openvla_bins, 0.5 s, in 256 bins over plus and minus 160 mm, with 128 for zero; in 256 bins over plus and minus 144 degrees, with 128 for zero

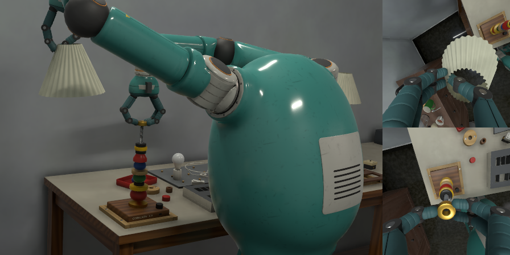R -145 -7 1651, -7 98 20, 91 -2 42, 21, tips 0 -21 129, 12 17 131, -12 18 131. L -341 -207 1432, -28 95 16, 96 26 14, 0, tips 0 9 145, 12 -5 146, -12 -6 146. Base. Camera 601, 7 -98 -19

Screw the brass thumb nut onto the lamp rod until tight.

128 132 129 128 128 128 13 128 128 128 128 128 128 128 128 128 128 128 128 128 128 128 0 128 128 128 128 128 128 128 128 128 128 128 128
